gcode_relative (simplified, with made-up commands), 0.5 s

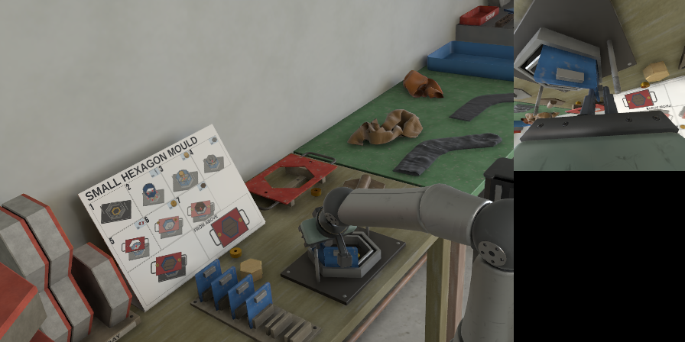R -25 -400 883, -32 -56 -76, 87 -50 1, 13. Base. Camera 844 287 1660, -63 -62 -46, -65 75 -11

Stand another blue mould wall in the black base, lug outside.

G91 G1 X1.5 Y1.2 Z5.6 A0.0 B0.0 C0.0 S28.5
